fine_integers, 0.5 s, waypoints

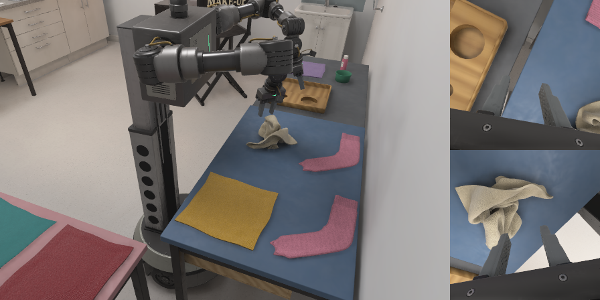R 388 87 989, -14 14 -98, -73 -69 0, 44. L 500 420 990, 36 5 -93, 15 -99 0, 44. Base. Camera 574 -1125 1668, -23 77 -59, 95 30 2
38836,8700,98941,-28040,12060,2820,4400,50029,41982,98971,-30536,-2297,-5834,4365,0,0,0

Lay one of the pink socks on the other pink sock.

38794,8497,98969,-28015,12054,2789,4400,49999,41781,99018,-30516,-2288,-5884,4365,9433,-591,-1272
